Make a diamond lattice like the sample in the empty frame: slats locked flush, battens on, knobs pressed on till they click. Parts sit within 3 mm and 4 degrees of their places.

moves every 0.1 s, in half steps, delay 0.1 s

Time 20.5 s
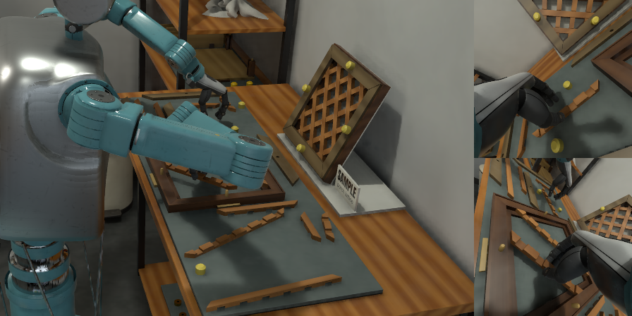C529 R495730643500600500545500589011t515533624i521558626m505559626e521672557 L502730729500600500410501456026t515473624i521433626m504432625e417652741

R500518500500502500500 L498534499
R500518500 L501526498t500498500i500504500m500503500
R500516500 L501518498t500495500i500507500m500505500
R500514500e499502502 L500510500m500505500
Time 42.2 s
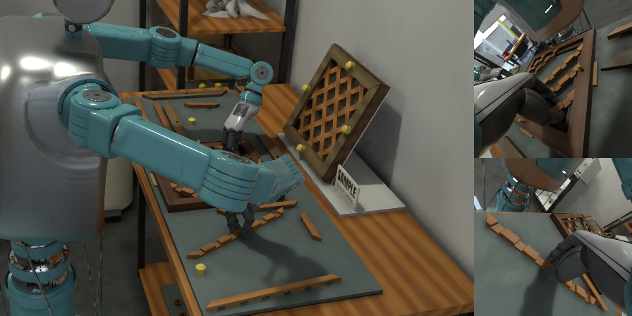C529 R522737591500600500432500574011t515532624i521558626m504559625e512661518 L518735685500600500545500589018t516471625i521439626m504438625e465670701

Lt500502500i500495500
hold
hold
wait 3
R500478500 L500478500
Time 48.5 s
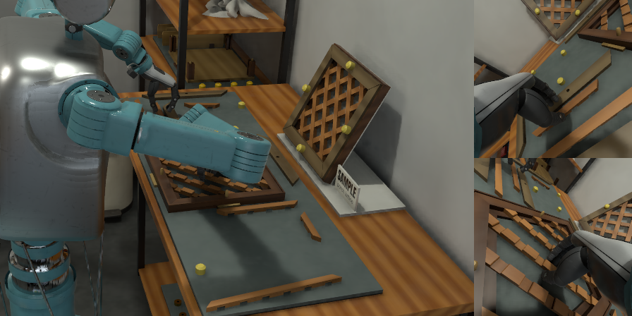C529 R501735652497600502546500589025t515527624i521567625m504567625e520673563 L463731736500600500405500469026t516474625i521433626m504432626e372657737

L496520498
L500510500
L498504499
L492502498t499500499i500500499
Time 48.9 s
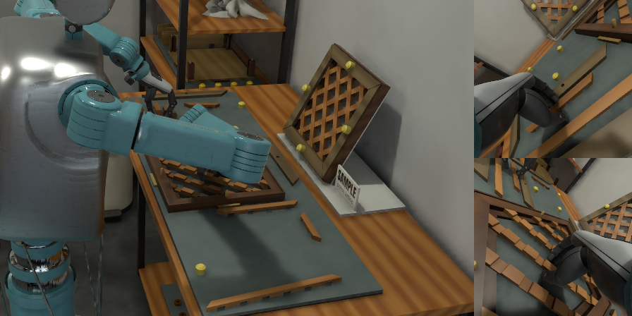C529 R501735652497600502546500589025t515527624i521567625m504567625e520673563 L462735736500600500405500469026t516474625i521433626m504433625e372658737

L487502496
L485502495
L485502495
L490496497
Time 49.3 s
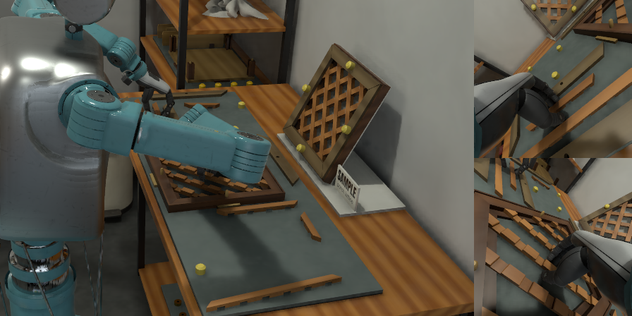C529 R501735652497600502546500589025t515527624i521567625m504567625e520673563 L460735735500600500405500469026t515474624i521433625m504432625e370658737

L496490498
L510486503
L517486506
L513486504
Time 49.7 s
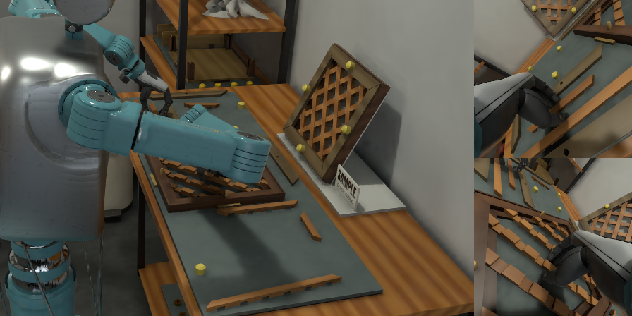C529 R501735652497600502546500589025t515527624i521567625m504567625e520673563 L459733735500600500405500469026t515474624i521433625m504432626e369657736

L505486503
L500490500
L500494500
hold
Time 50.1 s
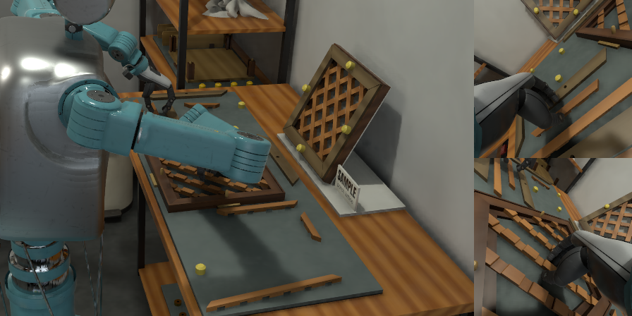C529 R501735652497600502546500589025t515527624i521567625m504567625e520673563 L461731735500600500405500469026t515474624i521433625m504432626e370657736

hold
hold
L498514499
L498526499500502500500
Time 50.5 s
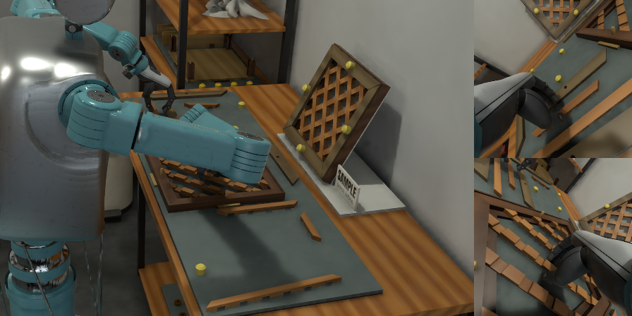C529 R501735652497600502546500589025t515527624i521567625m504567625e520673563 L461731735500600500405500469026t515474624i521433625m504432626e369657736

L497528501
L498526499t500498501i500501501m500503500
L500518500t500496501i500503501m500506500
L500510500t500496500i500505500
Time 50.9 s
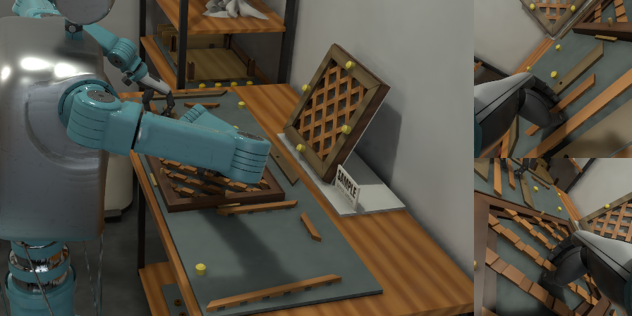C529 R501735652497600502546500589025t515527624i521567625m504567625e520673563 L460736735500600500405500470024t515473624i521433626m504434626e371658737

L500504500t500494500i500507500m500506500
L500502500t500494500i500507500m500506500
Lt500495500i500506500m500506500
Lt500498499i500502499m500502499
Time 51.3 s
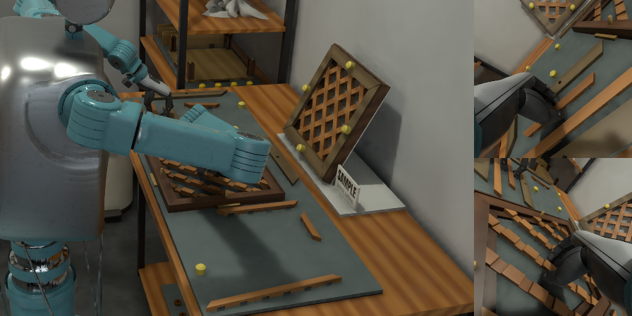C529 R501735652497600502546500589025t515527624i521567625m504567625e520673563 L460737735500600500405500470013t515468625i522440626m504441626e372658737

Lt501493497i499504498m500502498
Lt501487496i499507497m500503498
Lt501485495i499509497m500504498
Lt501486496m500505498
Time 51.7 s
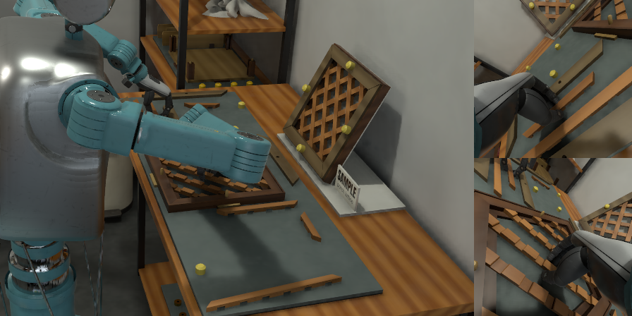C529 R501735652497600502546500589025t515527624i521567625m504567625e520673563 L460737735500600500405500470011t515467624i521441625m504441625e372658737

R500496500 L500496500
R499478502499500497500 L500476500
R501458498496500494500i501501500 L501454498
R508446488498508495500 L503442495500502500500
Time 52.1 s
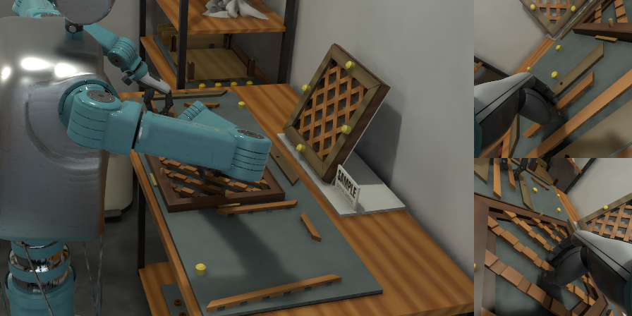C529 R501732652498600501546500589025t515527624i521567625m504567625e521672564 L460734735500600500405500470011t515467624i521441625m504441625e371657737

R521446475498518499500 L506442483500506500500
R545466444500538500500e507478454 L522458444500518500500
R565488416500556500500e503490435 L539478406500530500500
R573498400500564500500e498500426 L548492383500536500500
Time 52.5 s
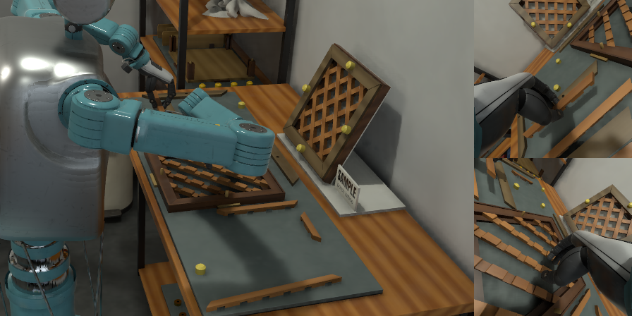C529 R507723644500600501563500578025t515527624i522567625m504567625e522666559 L463724727500600500402500479011t515467624i521441625m504441625e369656736

R572500397500566500500e493502428 L549498379500538500500
R565502394497568501500e489502430 L548502379500538500500
R561502392497568501500e487500434 L546502378498538499500
R556502389498568499500e485500435 L546500378498538499500
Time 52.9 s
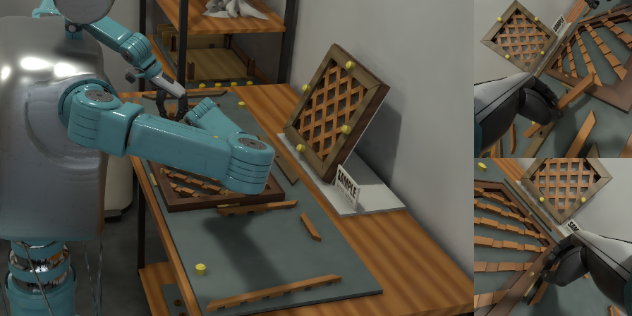C529 R522723621500600500592500539025t515527624i522567625m504567625e521666543 L474723701500600501400500506011t515467624i521441625m504441625e387658741

R552500387500568500500e482498436 L549500379500538500500
R547500385500568500500e478496436 L549498379500538500500
R541502382498568499500e476496440 L545502384500538500500
R536500380498568499500 L535516410498530499500
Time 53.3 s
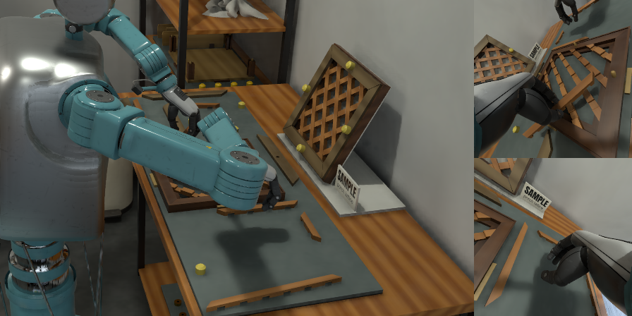C529 R533723597500600501600500490025t515527624i522567625m504567625e517666529 L484723675500600501406500534011t515467624i521441625m504441625e414660741

R531502380497566501500 L522534442498518499500
R527502380497566501500 L510532474498508499500
R522500380500566500500 L503522493
R517500377500566500500e462484446 L500512500
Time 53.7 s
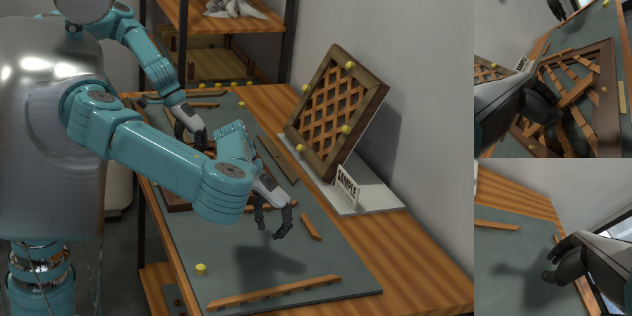C529 R539723572500600500583500444025t515527624i522567625m504567625e510665515 L488729665500600500411500545011t515467624i521441625m504441625e428664736

R513502377498564499500
R510506383498560499500 L499502502
R506514396497554501500
R503524435499534502500
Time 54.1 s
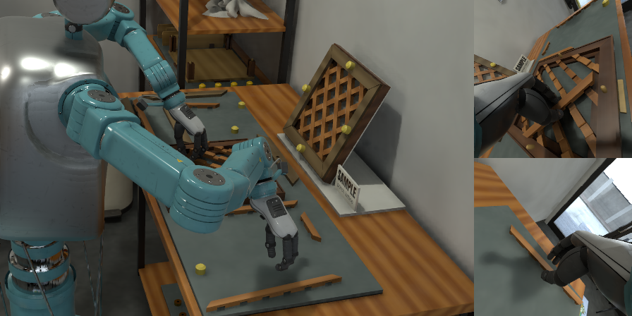C529 R542724546500600501549500413025t515527624i522567625m504567625e501662504 L488730665500600500411500545011t515467624i521441625m504441625e428665736

R501530476500512500500
R500524496 Lt500487496
R502514501 L500500500
hold
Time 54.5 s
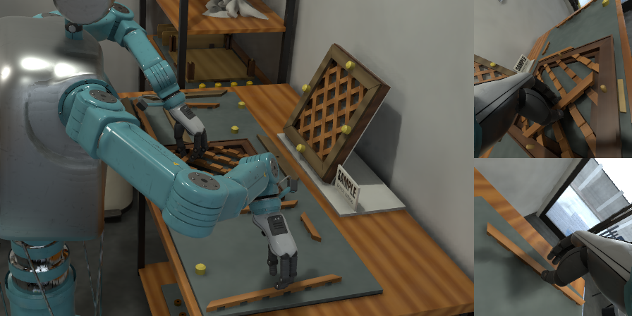C529 R542729540500600500540500408025t515527624i522568625m504567625e499663502 L488730665500600500411500545011t515467624i521441625m504441625e428666736

R499502502
hold
hold
R500514500 L500506500500502500500
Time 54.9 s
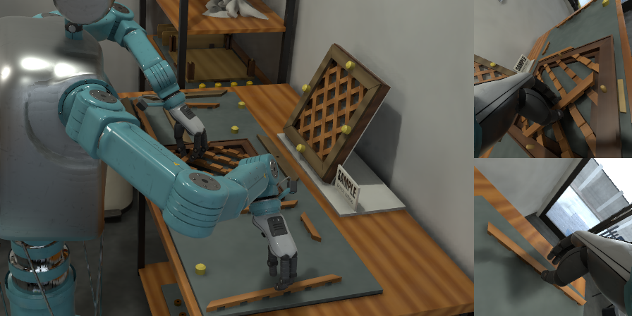C529 R542730540500600500540500408025t515527624i522568625m504567625e499663502 L488730665500600500411500545011t514467624i521441625m504441625e428666736

R500530500 L500510500
R500532500 L500512500e505500498
R499526502t500502500i500497500m500497500 L500512500
R500518500t500504500i500495500m500495500 L497508501
